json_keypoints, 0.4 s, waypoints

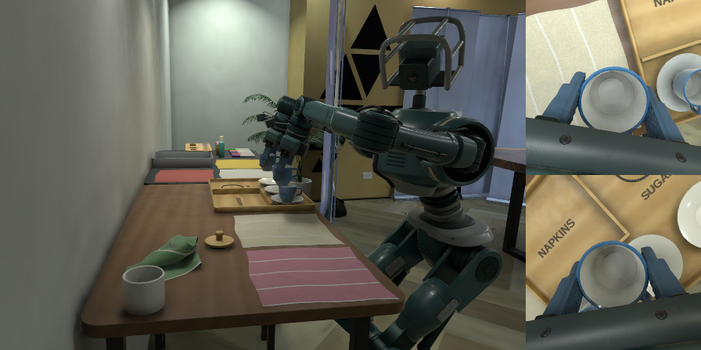R 433 -269 935, 28 -21 -94, -58 -82 1, 61. L 451 -33 939, 27 -19 -94, -57 -82 0, 61. Base. Camera 802 1092 1185, -25 -95 -21, -97 25 2
{"right": {"points": [399.4, -243.8, 1047.4, 456.0, -235.4, 934.5, 409.3, -301.6, 935.2]}, "left": {"points": [417.9, -10.7, 1052.2, 427.8, -66.8, 939.1, 473.6, 0.0, 939.0]}, "base": [0.0, 0.0, 0.000]}

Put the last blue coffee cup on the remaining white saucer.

{"right": {"points": [399.2, -243.6, 1047.8, 453.0, -239.4, 934.9, 412.0, -297.4, 935.5]}, "left": {"points": [417.7, -10.6, 1052.6, 430.4, -62.7, 939.5, 470.7, -4.0, 939.4]}, "base": [-26.8, -60.1, -0.031]}
